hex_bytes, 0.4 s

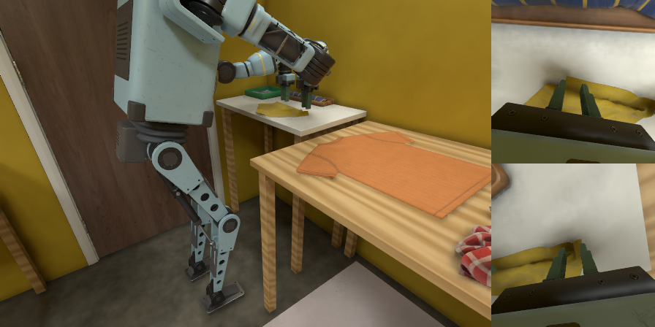R 248 285 1117, 0 100 1, 30 1 -95, 26. L 182 291 1307, 0 100 -1, 38 -1 -92, 27. Base. Camera 1127, -3 44 90, 100 6 0

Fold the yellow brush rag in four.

8018028427FE7FA805C3C7FA80983D800800800C01800800800
